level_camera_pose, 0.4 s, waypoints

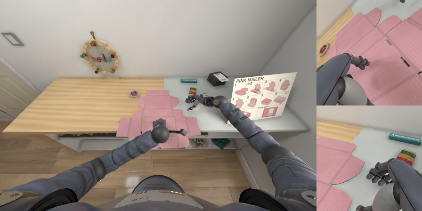R 216 585 495, -56 83 1, -3 -3 100, 57, tips 15 11 124, 21 83 125, 4 83 125, -13 83 122, -28 85 109. L 24 597 292, 0 100 0, 0 0 -100, 96, tips 15 12 123, 24 -106 124, 6 -106 125, -10 -40 66, -21 -39 60. Base. Head 0 50. Camera 632, 0 77 64, 100 0 0
R554646374444583501497497600057t500500500i500500500m500500500r500500500l500500500 L506649323500600500500500400096t500500500i500500500m500500500r500500500l500500500 B500500500 E500500

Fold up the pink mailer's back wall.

R554645382426567511515500599057l500501500 L506649323500600500499500400096i499501500r500500501 E501500
